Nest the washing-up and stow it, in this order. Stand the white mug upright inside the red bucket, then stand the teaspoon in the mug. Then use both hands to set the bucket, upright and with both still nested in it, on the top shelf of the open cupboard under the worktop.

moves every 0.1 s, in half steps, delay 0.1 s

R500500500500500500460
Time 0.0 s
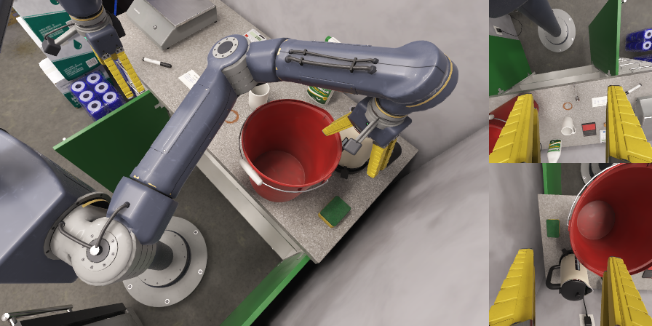C566 R567636318500600500437500578110e497610357 L426630365500600500437500578110e361587420

R500492496498502496460 L500500500498496501500
R501480487495504489460e489494505 L499502503494490505500
R498456475489506476500e479502512 L499504507487480510500
R492426462483510462500 L500506511480466518500
R481408458476510452460 L502508514475458522500
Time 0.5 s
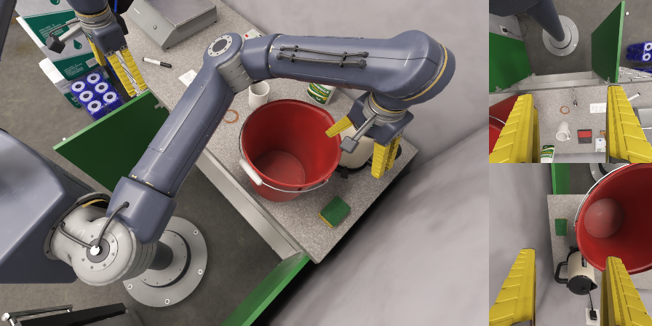C566 R566626313518598492443517580096e494612359 L426631366493599489426502567110e362591421

R470398458470508448460 L505508515473454527500
R457398467465506450460 L506508517472452530500
R446404476459502453460e481574515 L508508518474452529500
R431414487453500458460 L509508520474452531500
R420424497446500463460 L511508519475454533500
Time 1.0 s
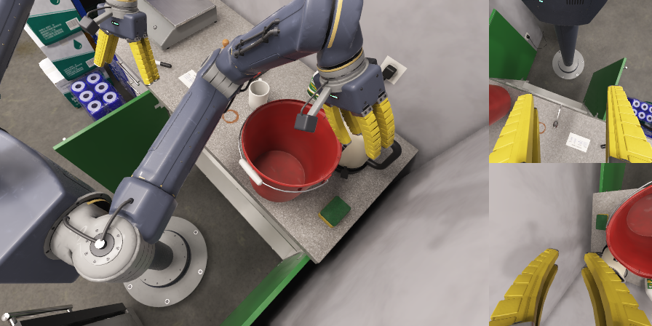C566 R553600305558572462465565568029e487629363 L428633371479588458404490528110e362603425

R414442508443500471471 L514510522476454535500
R410460514441502476500 L518510525479454536500
R407480517438506484500 L521510528480454538500
R411500516437510491500e472626482 L526512528480454538500
R418518513437514497500e480630470 L532516532481456537500
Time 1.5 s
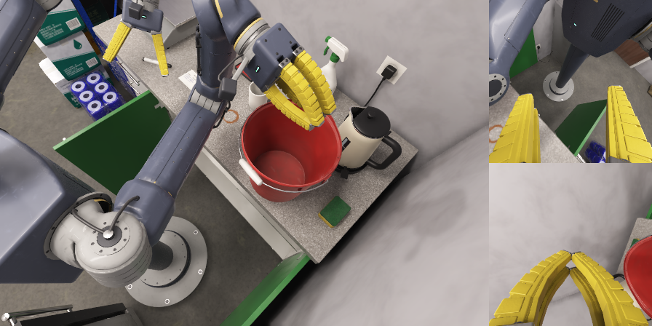C566 R528590308568528433482596522000e477658363 L433636378476567430410458490110e363615427

R424530507438520504500e479632459 L535518535484456538500
R428538501440526507500 L540520535485454540500
R431544498443530510500 L545524537487454541500
R433550497444534512500 L551528541491454539500
R434554494446536511500 L556530541493452538500
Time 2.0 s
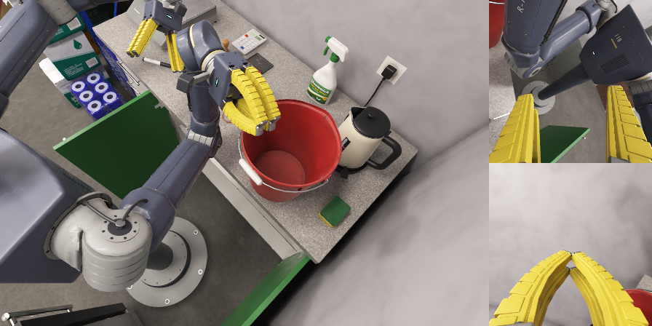C566 R508601309551488415476593472000e470693348 L445642389488550414443426465110e367625427

R436556494450538511500 L559536544496452539500
R438554493455538511500 L563538544500452539500
R439556490457540511500 L566542545505450540500
R438562488457544511500 L569544546509450540500
R438566484457548511500 L572546542514452537500
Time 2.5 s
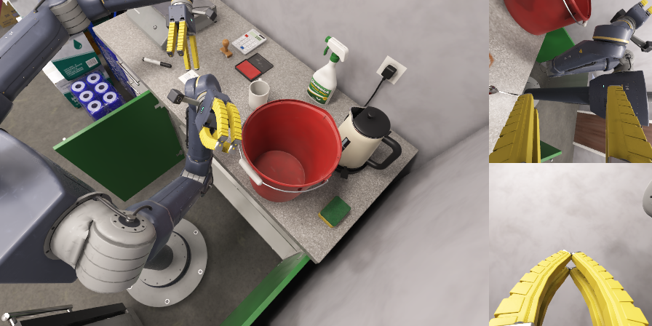C566 R491616307523453415453571448000e461721322 L462653401510549414495414450110e374630425

R439566481458552510500 L574550539518454536500
R444564477463554510500 L578554533524454535500
R450562476467556508500 L582556527531456534500
R458558475470556507500 L581556521538458531500
R466556473473558508500e452528399 L582560516544462529500
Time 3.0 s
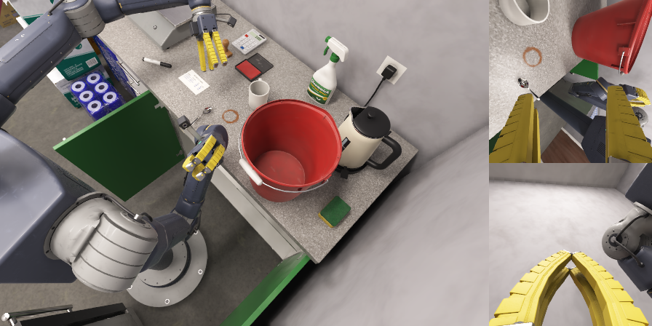C566 R476634300488424436421546460000e449737288 L485669410522576439550437440110e389627420

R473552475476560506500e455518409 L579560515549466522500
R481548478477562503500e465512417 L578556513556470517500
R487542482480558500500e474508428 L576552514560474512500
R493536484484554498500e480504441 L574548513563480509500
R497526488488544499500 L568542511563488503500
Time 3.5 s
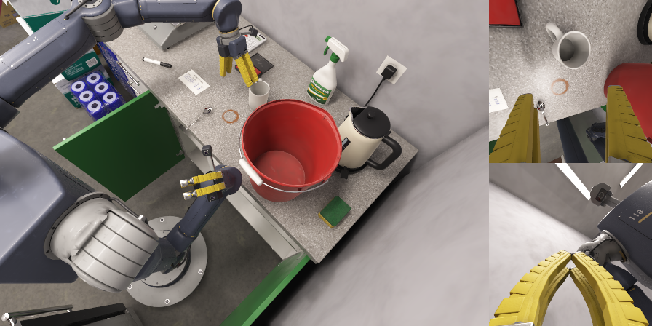C566 R472645295464414463408540496000e439740266 L504683413519597484571475435110e408621408

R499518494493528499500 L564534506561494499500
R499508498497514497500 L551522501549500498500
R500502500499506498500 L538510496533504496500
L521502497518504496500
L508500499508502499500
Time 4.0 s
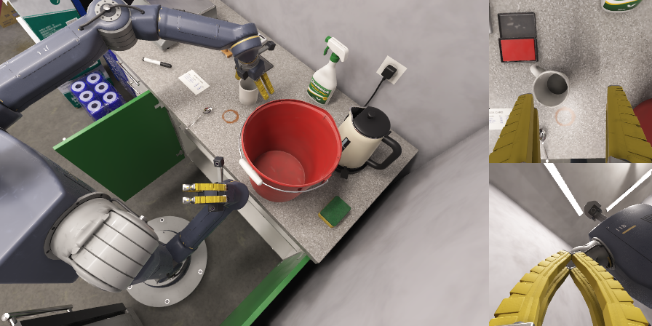C566 R472648294458414472409541508000e438741262 L516689414521596521572500431110e418619399

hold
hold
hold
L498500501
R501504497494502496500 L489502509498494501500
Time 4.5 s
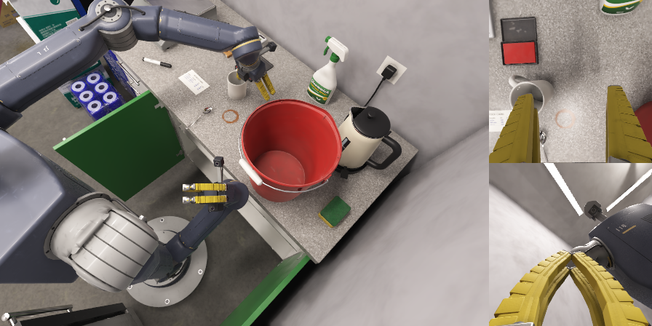C566 R472648294458414472409541508000e438741262 L516689414521595522572500431110e418619399

R505508496489508490500 L478502519495486504500
R509514491478516481500 L464504532492478506500
R516520491471524474500 L455510542492472506500
R521526488466534469500 L460524542492474506500
R527528488468542468500 L473536534494480505500
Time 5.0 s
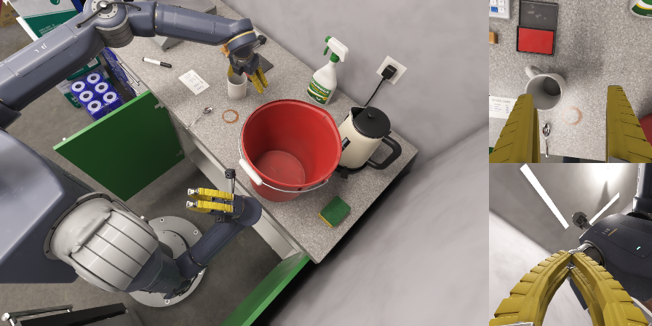C566 R475652292439421500421560513000e451739245 L506692423512597519585499447110e415620402

R533528492475546468500e547482424 L488544523497490503500
R536526497482550469500e535482441 L497546512499496503460
R542526501487554471500e524484452 L503544507500500500460
R548526505492556473500 L505552506498502496460
R551524510499556472500 L505552506
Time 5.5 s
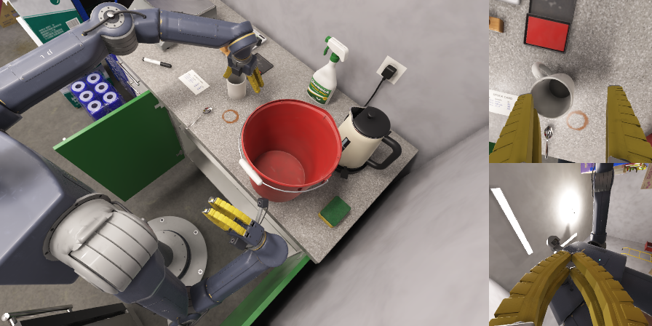C566 R486660291431443546454582533000e460735228 L504698426505598520588505452110e419625399

R553522511502556471500
R556522512502554471500 L508538503493504485460
R557524514504554470500 L508542503493504485460
R558524511506554469500 L511546500493506485460
R559522509505554467500 L513550494493504484460
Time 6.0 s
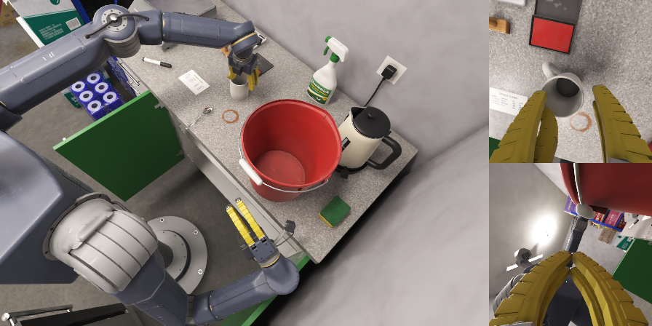C566 R501666293449459576502588548000e460733224 L504697428503598521588508452075e419624398

R561522510502554466500e486504508 L513550494493504484460
R563524509502552466500 L512552492493504485460
R563524509500550465500 L512556492493502485490
R565524508497550464500 L509556491493500485490
R564522506495550460500 L502510504497500488471
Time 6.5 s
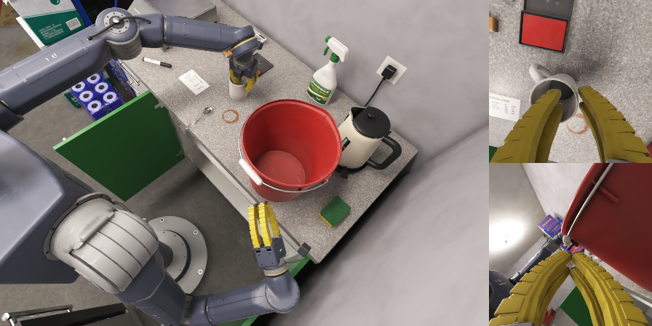C566 R518672295480471593553577535000e457734226 L505704427507598518587503451029e418628400

R564520502493550459500 L500470500
R570522504489548461500e495506518 L503454497
R571522503487546460500 L500440496499502498500
R575522501484546459500 L496430491500506500500
R580520502481544458500 L493426485500510500500
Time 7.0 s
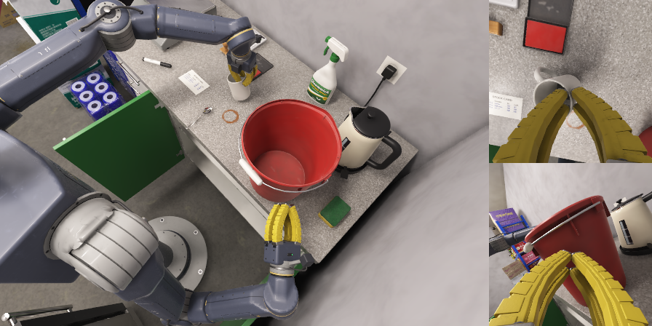C566 R540679296517483597588546492000e457735229 L505689425510598517586500448004e415620402

R585518508479538457500 L492422482500512500500
R588516515477532458500e540498515 L491420480500512500500
R574510524479522468500e544496515 L492422477500512500500
R550502533485510476500 L490424478500512500500
R523498536491502484500 L490422478499514503500
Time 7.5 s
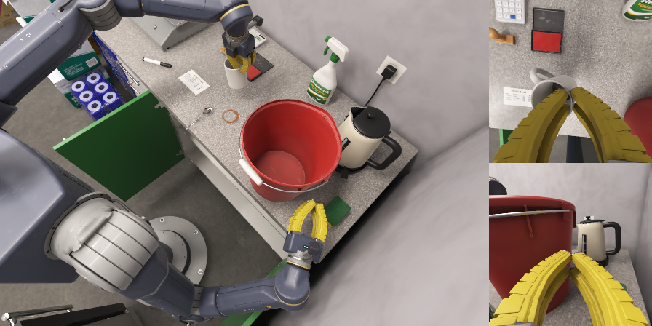C566 R558682302533491594594513469000e467735232 L502668419513598516579500439003e409605404

R504498538494498492500 L492422477501514502500
R490498537497498497500 L490424478500512500500
R483498536499496498500 L488424479500512500500e485460496
R477498541499492498500 L488422479500514500500e488460492
R471500548500488500500 L491422475500514500500
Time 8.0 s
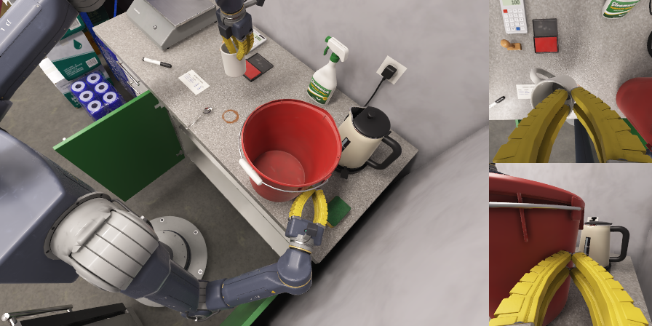C566 R555681313528492596596509473000e470735236 L499647413515598514570500429003e405592402

R464500558502486499500 L492426473500516500500
R461500565502484499500e504504529 L494430468501518502500
R460500568499482498500e511504530 L497440455501524502500
R460500566501480497500 L502450445500530500500
R460500566502480499500 L505466438500532500500
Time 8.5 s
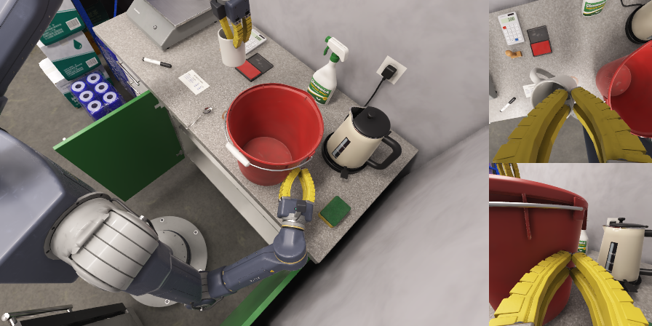C566 R544681331512490599599508489000e472736243 L499630401517598511552500415003e403581398

R460500568502482499500 L510480434500534500500
R461498565501482497500 L514498433500536500500
R462500563499482498500e513500534 L513506437500534500500
R467500554500486500500 L509508452500524500500
R477500541502488499500 L506506469500516500500
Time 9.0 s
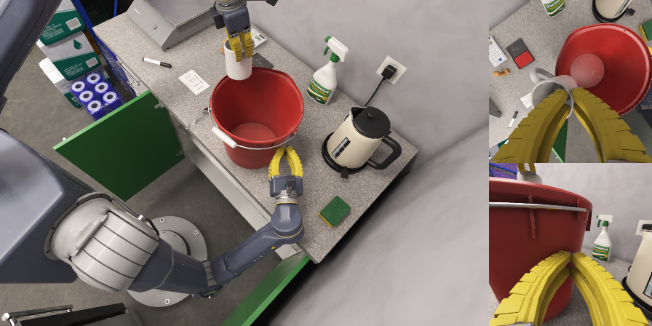C566 R534681347497489599600507504000e475736251 L502630385520598506526500404003e405580395

R495498518501490497500 L502504486
R511498500500490500500 L503500497
R518498492500488500500
R522498490500488500500
R515498493500492500500
